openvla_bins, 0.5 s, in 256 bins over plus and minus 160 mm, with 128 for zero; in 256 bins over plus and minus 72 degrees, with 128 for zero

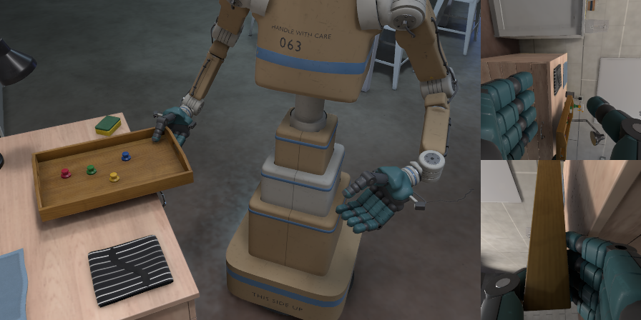R -302 -69 1713, -41 59 -69, 3 77 64, 6, tips 0 -19 179, 43 14 184, 14 14 184, -14 14 184, -43 14 184. L 308 125 1294, -89 40 -20, -18 -73 -66, 79, tips 0 54 180, 43 -51 183, 14 -51 183, -14 -51 183, -43 -51 183. Camera 1035, 0 -80 -61

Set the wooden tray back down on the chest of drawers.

114 137 156 129 132 130 0 128 128 128 128 128 128 128 128 128 128 128 128 128 128 128 128 128 128 128 128 128 130 128 128 128 128 128 128 128 128 128 128 128 128 128 128 128
